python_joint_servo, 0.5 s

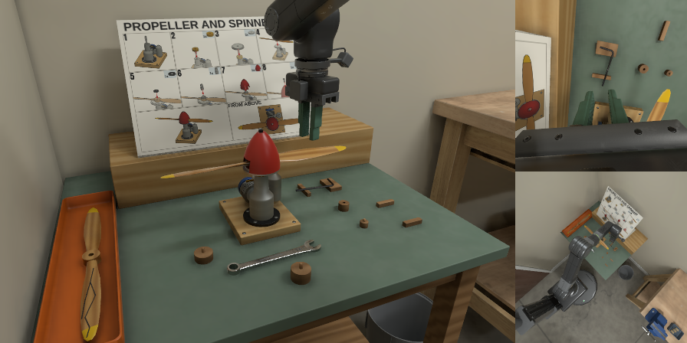R joints -10 53 63 0 64 -95, 678 47 142, 0 0 -100, -96 -27 0, 21. Torso joints 494. Base. Camera 17 411 396, 85 -32 -42, -35 -94 -1
arm.servo_j([-0.182, 0.930, 1.102, -0.002, 1.109, -1.659])
arm.gripper.move(0.021)
torso.move(0.494)
base.move(0.000, 0.000, 0.000)

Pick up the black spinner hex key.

arm.servo_j([-0.165, 1.067, 1.177, 0.000, 0.894, -1.302])
